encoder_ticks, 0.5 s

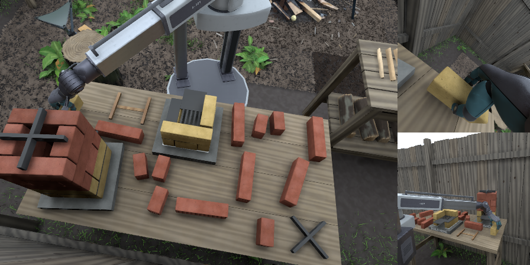R joints 61 80 273 -33 -59 61, 382 -758 82, -1 1 -100, -35 -94 0, 44, tips 18 16 122, 21 76 123, 4 75 123, -12 75 119, -28 74 107. Torso joints 619. Base. Camera 1018 -331 990, -42 12 -90, 19 98 4
2743,2955,273,1678,1382,2746,44,18,16,122,21,76,123,4,75,123,-12,75,119,-28,74,107,619,0,0,2048

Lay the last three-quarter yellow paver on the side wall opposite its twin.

2683,3009,194,1675,1305,2770,29,16,49,111,21,56,119,4,65,120,-12,70,118,-27,73,108,619,0,0,2048
